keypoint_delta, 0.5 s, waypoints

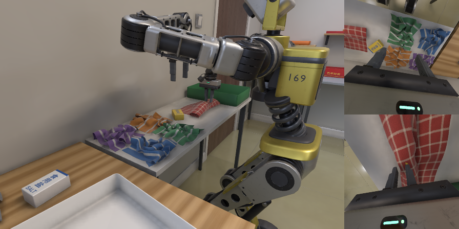R 215 352 1175, -1 100 1, -82 -2 57, 21. L 31 161 867, 0 100 0, -58 0 -82, 79. Base. Camera 413, 0 35 94, 100 -1 0

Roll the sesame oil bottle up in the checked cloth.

R479505516494499503510501493 L500501501501500499501500499 B499500500
